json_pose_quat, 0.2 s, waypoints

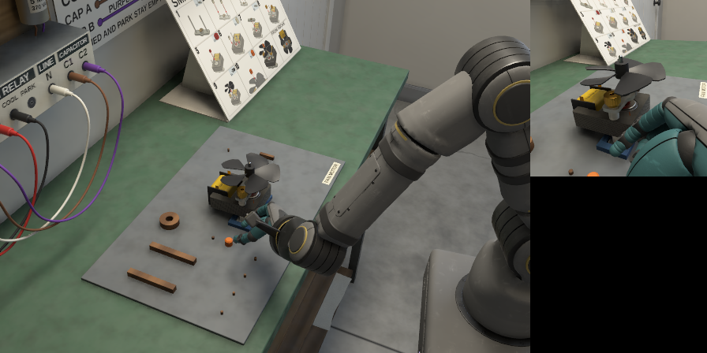R 492 -11 922, 74 -5 -67, -6 -100 0, 14, tips 12 21 104, 13 58 105, 6 37 62. Base. Camera 296 652 1608, 18 -75 -63, -96 -26 3
{"arm": {"position": [0.492, -0.011, 0.922], "rotation": [0.014, 0.914, -0.027, 0.405], "gripper": 0.014, "thumb": [0.012, 0.021, 0.104], "index": [0.013, 0.058, 0.105], "middle": [0.006, 0.037, 0.062]}, "base": [0.000, 0.000, 0.000]}

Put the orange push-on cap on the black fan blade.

{"arm": {"position": [0.491, -0.011, 0.906], "rotation": [0.013, 0.914, -0.028, 0.405], "gripper": 0.015}}
